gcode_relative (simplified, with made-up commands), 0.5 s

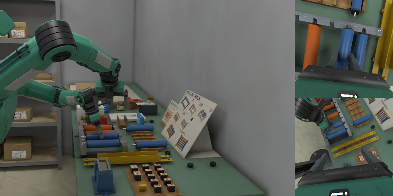R 549 -46 281, 11 51 -85, 97 -22 -1, 110. L 531 196 80, 34 0 -94, 1 -100 0, 37. Base. Camera 380 -1532 600, 21 96 -19, 98 -21 3

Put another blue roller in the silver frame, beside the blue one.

T2 G91 G1 X0.3 Y-0.4 Z-18.4 A-0.1 B0.2 C-0.1 S52.1
